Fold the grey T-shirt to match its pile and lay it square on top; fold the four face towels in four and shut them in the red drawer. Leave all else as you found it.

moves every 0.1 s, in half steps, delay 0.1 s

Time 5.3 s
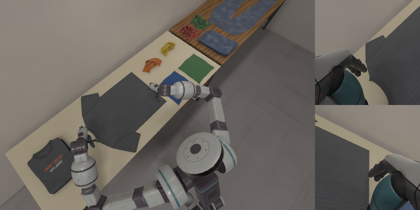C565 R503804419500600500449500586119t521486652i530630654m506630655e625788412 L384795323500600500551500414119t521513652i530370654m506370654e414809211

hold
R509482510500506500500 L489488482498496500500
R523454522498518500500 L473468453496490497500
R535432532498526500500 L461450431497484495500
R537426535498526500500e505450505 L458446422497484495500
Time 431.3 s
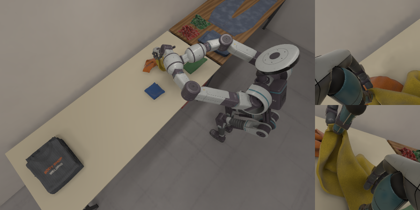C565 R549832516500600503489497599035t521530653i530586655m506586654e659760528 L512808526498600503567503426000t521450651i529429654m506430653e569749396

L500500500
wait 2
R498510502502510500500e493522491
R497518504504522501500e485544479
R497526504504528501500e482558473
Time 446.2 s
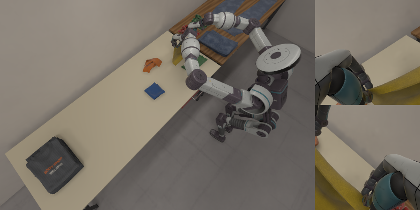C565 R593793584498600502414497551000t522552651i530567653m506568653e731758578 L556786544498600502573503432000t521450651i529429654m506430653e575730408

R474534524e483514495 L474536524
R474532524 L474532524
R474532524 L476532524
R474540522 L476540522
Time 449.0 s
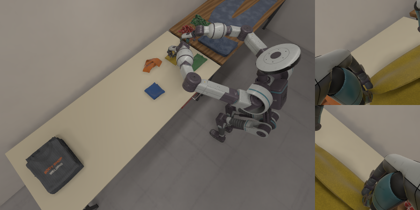C565 R585830591497600502414497551000t522552651i530567653m506568653e725775576 L551825549497600503573504432000t521450651i529429654m506430653e573749415

hold
hold
R500498500 L500500498
L498500498
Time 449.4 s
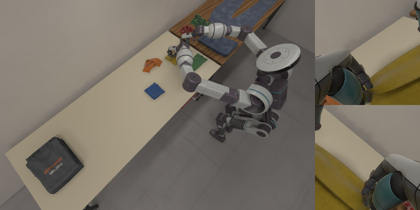C565 R585830591497600502414497551000t522552651i530567653m506568653e725775576 L551825549498600502573504432000t521450651i529429654m506430653e573749415

R498498500
hold
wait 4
R502500498 L502500498498500500500
R507502493495500493500 L507502493493500493500
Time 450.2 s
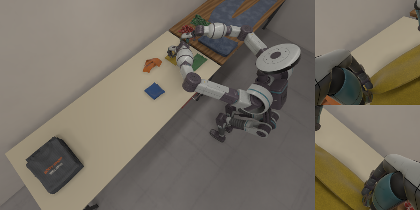C565 R584829591497600502414497551000t522552651i530567653m506568653e724775576 L551825549498600502573504432000t521450651i529429654m506430653e573749415

R512502488490500486500 L512506490488500488500
R513502484489500482500 L514510486486500486500e504494513
R513504484489498480500 L516512487485500483500
R515506484489500480500e473482493 L514512486485500483500
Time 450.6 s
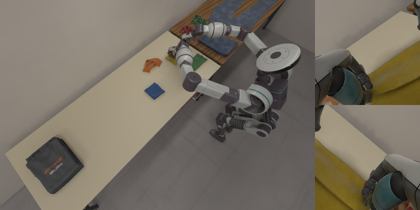C565 R587830589505600497414506551000t522552651i530567653m506568653e723774576 L553826546504600496573494432000t521450651i529429654m506430653e573749417

R514508486489500480500 L514512488485500483500
R512508488489500482500 L514514486485500483500
R512508488487500482500 L513514486487500484500
R512510490489500482500 L513518486486500486500
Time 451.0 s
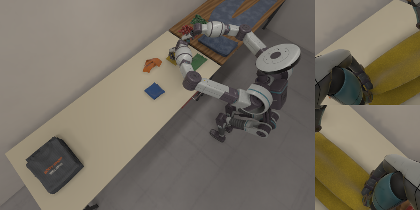C565 R590831586518598489416521550000t522552651i530567653m506568653e718772574 L557829543516598485572478434000t521451651i529430654m506430653e574750420

R510510489491500482500 L512516488486500486500
R507508493494500489500 L509510493
hold
L500500500498500500500
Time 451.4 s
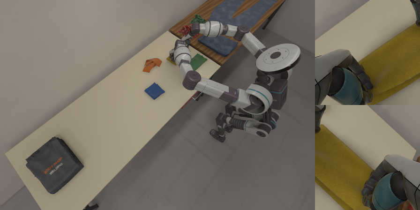C565 R593833584529594483419534548000t521552651i530567653m506568653e714772573 L559832540525594477569466436000t521451652i529430653m506431653e574753422

hold
hold
hold
hold
hold
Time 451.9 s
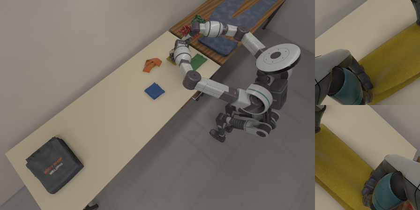C565 R593833584529594482419534548000t521552651i530567653m506568653e714772573 L559832540525594476569466436000t521451652i529430653m506431653e574753423

L498500500
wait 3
R500506498 L503510496e500496500
R503514494 L505518495
R503520496 L505520497
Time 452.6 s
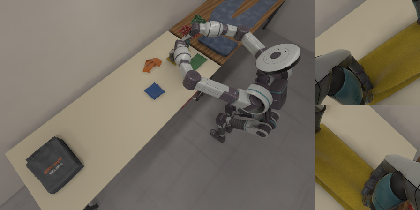C565 R593834583529594482419534548000t521552651i530567653m506568653e714772573 L559833540525594476569466436000t521451652i529430653m506431653e574753423

R502520498m500499500 L502518498
R502512500t501501500i500499500m500501501 L502512498t501497499i500503499m500499500
R504504499t500495501i500503501m500503501 L503504496t501503501i500499501m500497501
R507496497t500488502i500509501m500507501 L505498495t501509501i500494501m500493501
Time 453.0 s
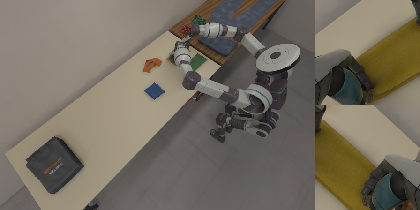C565 R594837583529594483419534548000t521552651i530567653m506569653e714774573 L560836540525594476569466436001t521451652i529430654m506430653e574754422

R509496495t500492502i500505501m500503501 L507496493t501507502i500496501m500496502
R509496495t500492501i500506501m500504501 L507498493t500508501i501493500m500493501
R507498495t500497500i500502500 L505498495t500503501i501496501m500496501
R507498495t500495500i500505500m500505500 L505498495t500505500i501493500m499493500
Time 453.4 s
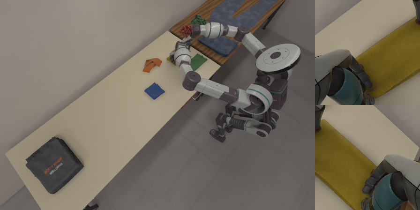C565 R595836582529594483419534548012t521542653i530575654m506574655e716774574 L561835538525594477569466436016t521460653i530423654m506423655e574753421

R505498497t500499500i500501500m500501500 L505498495t500501500i500497500m499496500
R505496497t500496500i500504500m500503499 L507498495t500504500i500494500m499494500
R505496497t500498500i500501500m500501500 L505498495t500502500i500497500
R507496497t500495500i500505500m500505500 L505498495t500505500i500494500m500494500
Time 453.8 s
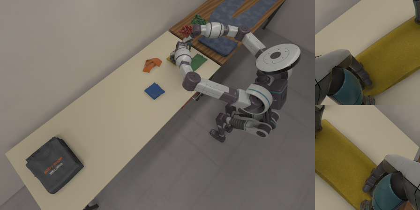C565 R596836581529594483419534548019t521538653i530578654m506578654e717774574 L562835537525594477569466436026t521464653i530417655m505417654e573753420

R507496497t500493500i500507500m500508500 L505498497t500507500i500492500m501491500
Rt500492500i500508500m500508500 L502498498i499492500
Lm501494500
Lm500498500
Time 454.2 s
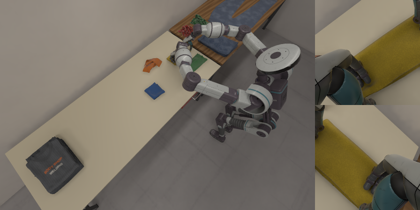C565 R597835581529594483419534548035t521530653i530586654m506586654e718773575 L563834537525594477569466436040t521470653i530410655m506409654e573753419

Li500499500
R500498500e500492500 L500498500i500501500m500501501
R500486500e500486500 L500486500m500502501
R500472500e500484500 L500472500i500502500m500502500
R500464500e500482500 L500464500i500502500m500503500
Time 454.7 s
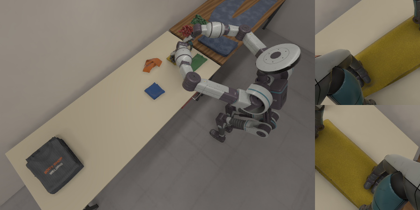C565 R597834581529594482419534548038t521529653i530587654m506587654e718772575 L563833537525594476569466436041t521471653i529410654m506409655e573752419

R500462500 L500462502502500502500i500503500
R499458504505506507500 L493458503507500507500m500502500
R497454506512510514500 L485452506512500512500
R497448508515514519500 L481448507515500517500e498470473
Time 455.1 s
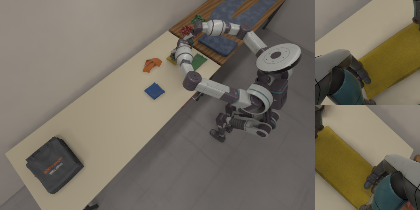C565 R597826581527595483419532550038t521529653i530587654m506587654e719768575 L563826537523595478570468436038t521471653i529413654m506412655e573748417

R495446505515514519500 L484448510517500519500e500466476
R497450508515516521500 L483450507517500519500
R497450508515514521500 L480450509517500517500
R497452508515514519500e527480507 L480452509517500517500
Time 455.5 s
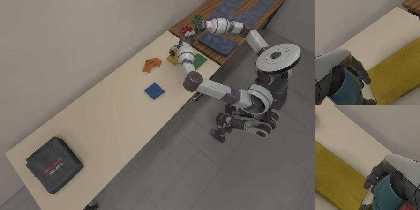C565 R596816583512599492422515560038t521529653i530587654m506587654e725765577 L558815539511599490573485433038t521471653i529413654m506412655e573742412

R495454505513514516500e517480505 L483454507515500517500
R497470504508510512500e514486502 L489470504510500512500
R500490502e506498501
hold
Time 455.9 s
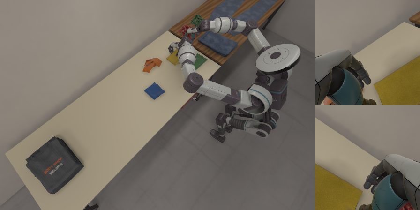C565 R594807584500600500427500568038t521529653i530587654m506587654e729762578 L554807541500600500573500432038t521471653i529413654m506412655e573740408

hold
hold
hold
L502498498
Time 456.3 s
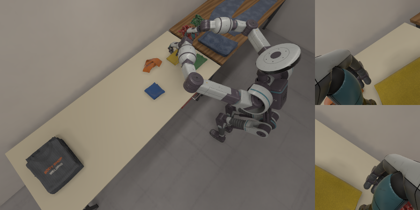C565 R594807585500600500427500568038t521529653i530587654m506587654e729761578 L554806541500600500573500432038t521471653i529413654m506412655e573739408

L502498500
L500498500
hold
hold
hold
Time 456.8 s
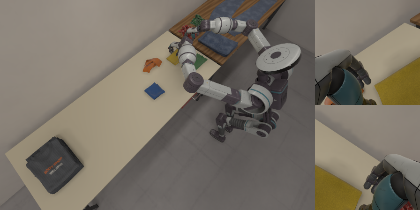C565 R594807585500600500427500568038t521529653i530587654m506587654e729761578 L554806541500600500573500432038t521471653i529413654m506412655e573739408

B500501500
B500503500
B501507500
B502512500
B503516500
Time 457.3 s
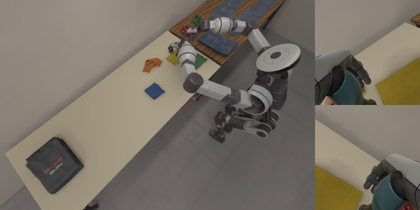C565 R593807584500600500427500568038t521529653i530587654m506587654e729761577 L553806540500600500573500432038t521471653i529413654m506412655e572739407

B503520500
B503523500
B504527500
B505530499
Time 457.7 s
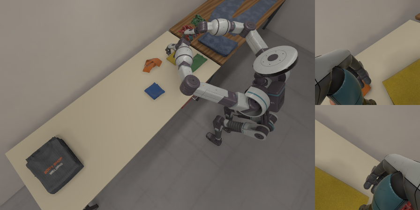C565 R586807578500600500427500568038t521529653i530587654m506587654e722761572 L546806535500600500573500432038t521471653i529413654m506412655e566739402

B505532499
B505534500
B505537500
B506539500
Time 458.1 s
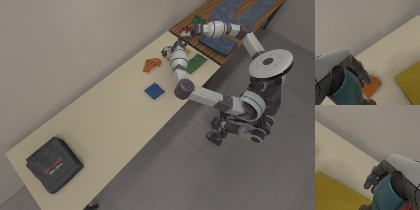C565 R576807570500600500427500568038t521529653i530587654m506587654e712761564 L536806526500600500573500432038t521471653i529413654m506412655e556739394

B506540499
B506540500
B506541500
B506541500
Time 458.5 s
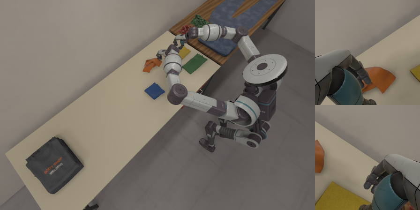C565 R563807560500600500427500568038t521529653i530587654m506587654e700761554 L523806516500600500573500432038t521471653i529413654m506412655e543739384

B506541499
B506540500
B506538500
B505536500
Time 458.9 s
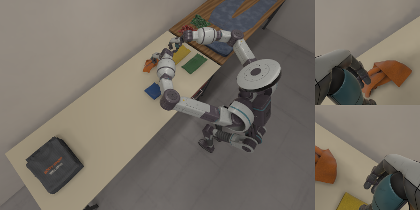C565 R550807549500600500427500568038t521529653i530587654m506587654e687761543 L510806506500600500573500432038t521471653i529413654m506412655e530739374

B505535499
B505533500
B505530500
B504526500
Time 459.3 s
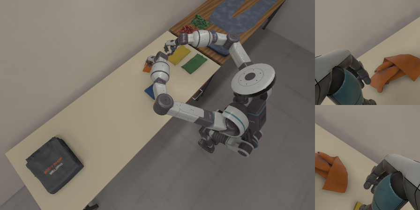C565 R539807540500600500427500568038t521529653i530587654m506587654e675761534 L499806497500600500573500432038t521471653i529413654m506412655e518739365

B503523500
B503519500
B502516500
B502512499
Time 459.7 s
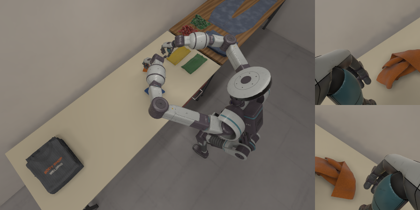C565 R532807535500600500427500568038t521529653i530587654m506587654e668761528 L492806491500600500573500432038t521471653i529413654m506412655e510739358

B501508500
hold
hold
hold
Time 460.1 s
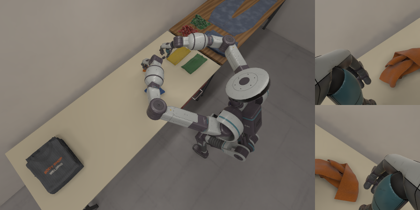C565 R530807533500600500427500568038t521529653i530587654m506587654e665761526 L489806490500600500573500432038t521471653i529413654m506412655e508739356

R496506501502512502500 L491502494500502500500
R490514500504524503500 L476506486502504500500
R486520498504532501500 L469508481502506502500
R484522497504532501500 L469508481502506502500
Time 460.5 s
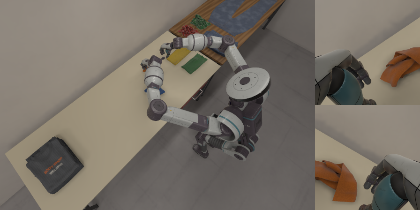C565 R529809534498600501435498576038t521529653i530587654m506587654e663762526 L487807488499600501572501431038t521471653i529413654m506412655e507740355

R484524499506532503500 L474508484502506502500
R486528502506530503500 L474508484502506500500
R482530499506530503500e458504485 L474508484502508500500e498508477
R482532501506532501500 L472510483502508502500e496506477
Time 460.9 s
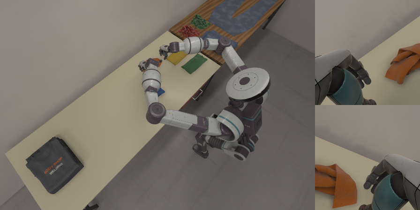C565 R526814534497600504453495588038t521529653i530587654m506587654e656764524 L481808485498600501569502427038t521471653i529413654m506412655e506742350

R480534499504532501500 L474510486502506502500e497506481
R478536500504532501500 L472512485502506500500e496508485
R477544502504530499500 L472512487500508498500e496510485
R473540504504530499500 L471508489500508500500e497510483
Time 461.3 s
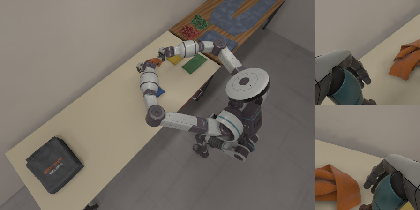C565 R521821534497600507474492596038t521529653i530587654m506587654e647767520 L476810482497600502565504424038t521471653i529413654m506412655e505744346

R474550500504532499500 L474514487500508500500
R473548502504530501500 L475512490500506500500
R484534501504518501500 L483510493500504500500
hold
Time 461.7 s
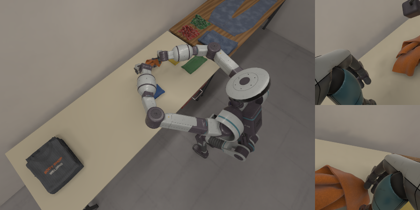C565 R516830534499600510495490599038t521529653i530587654m506587654e635771514 L470813479498600502561503421038t521471653i529413654m506412655e504746344

hold
R502498498500500500500
hold
hold
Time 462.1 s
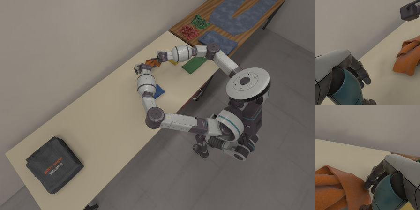C565 R516831534499599510496490599038t521529653i530587654m506587654e633772513 L470813479497600503560504420038t521471653i529413654m506412655e504747343

R498502500 L498502500
R496502499 L498502500
hold
hold
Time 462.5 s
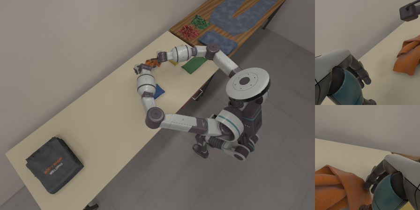C565 R516831534500599510496490599038t521529653i530587654m506587654e633772513 L470813479498600502560503420038t521471653i529413654m506412655e504747343

hold
R502504500502510500500
R504510499502520500500t501501500i500499500m500499500
R505514497502524498500
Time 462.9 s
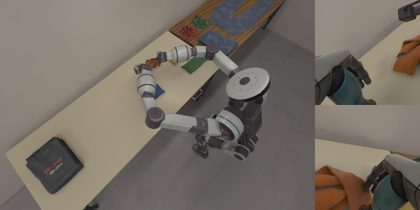C565 R516832534500599511500489599038t521529653i530587654m506587654e632772512 L470813479497600502560503420038t521471653i529413654m506412655e504747343

R504514499504524499500
R504514499504524499500e473504481
R504514499504524499500
R502512498502516498500
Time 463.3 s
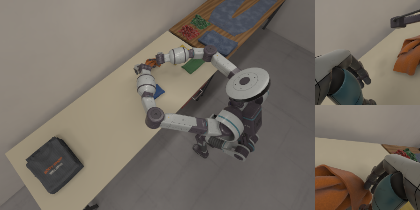C565 R517835534502599513517487598036t522530653i530586654m506586654e627774509 L470813479498600502560503420038t521471653i529413654m506412655e504747343

R500516500
R500516500
R502516502 L500500502
R502516500
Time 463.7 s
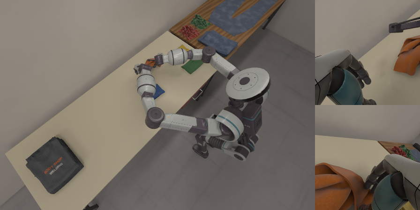C565 R517837534503599514522486597036t522530653i530586654m506586654e624776507 L470813479498600502560503420038t521471653i529413654m506412655e504747343

R500516500
R500514500i499501501
hold
hold
hold
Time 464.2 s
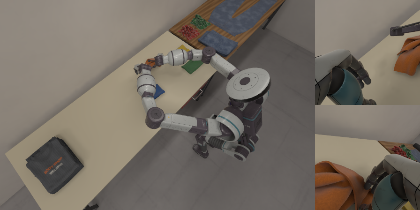C565 R517838534503599514522485596035t521531653i529586655m506586654e624777507 L470813479497600503560504420038t521471653i529413654m506412655e504747344

R501512504t500499500i500499500
R501512504500500498500t500503500i500496500m500499500
R501512506502500498500t501508499i500494499m500497499
R501512506502500498500t501511498i500493498m500496499
R503512507502500498500t501510498i500493498m500496499
R501510504502500498500i500494499m500497500
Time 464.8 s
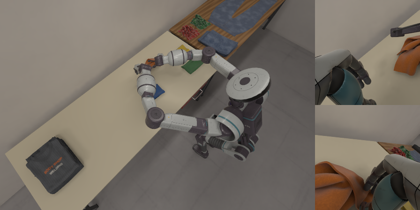C565 R517839535503599516522484596025t522537652i529582654m506583654e624777507 L470813479497600503560504420038t521471653i529413654m506412655e504747344

R502510502504500499500
R502510502504500499500t500502500i500496500m500498500
R501510504505500497500t500503500i500495500m500498500
R501508508505500497500i500495499m500498500
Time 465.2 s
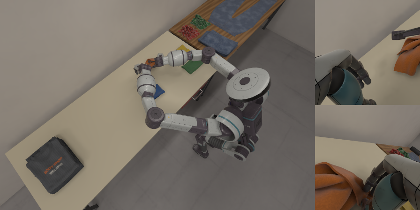C565 R518839536504598520522480595016t523542651i530578653m506580653e624777506 L470813479497600503560504420038t521471653i529413654m506412655e504747344

R501510508t500504499i500495499m500498500
R501510506m500498500
Ri500497500m500498500
Rt500503500
